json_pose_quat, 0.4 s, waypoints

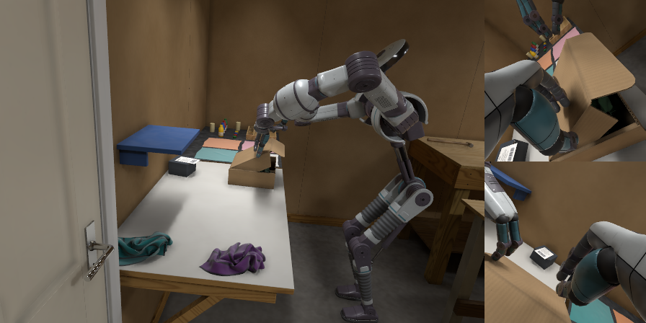R 651 0 1107, 45 11 -89, 88 13 46, 0, tips 21 44 153, 29 65 155, 6 64 154. L 711 194 1027, 15 -12 -98, -3 99 -12, 48, tips 22 -24 153, 30 -92 155, 6 -92 155. Base. Camera 715 1820 1509, 4 -95 -32, -100 -7 7
{"right": {"position": [0.651, 0.000, 1.107], "rotation": [0.139, 0.629, 0.740, 0.193], "gripper": 0.000, "thumb": [0.021, 0.044, 0.153], "index": [0.029, 0.065, 0.155], "middle": [0.006, 0.064, 0.154]}, "left": {"position": [0.711, 0.194, 1.027], "rotation": [0.075, -0.018, 0.995, -0.060], "gripper": 0.048, "thumb": [0.022, -0.024, 0.153], "index": [0.030, -0.092, 0.155], "middle": [0.006, -0.092, 0.155]}, "base": [0.000, 0.000, 0.000]}

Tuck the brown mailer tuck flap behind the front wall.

{"right": {"position": [0.629, 0.047, 1.105], "rotation": [0.155, 0.698, 0.681, 0.157], "thumb": [0.022, 0.050, 0.153], "index": [0.029, 0.063, 0.154], "middle": [0.006, 0.064, 0.155]}, "left": {"position": [0.710, 0.194, 1.025], "rotation": [0.080, -0.015, 0.995, -0.060], "index": [0.030, -0.092, 0.154], "middle": [0.006, -0.091, 0.154]}}
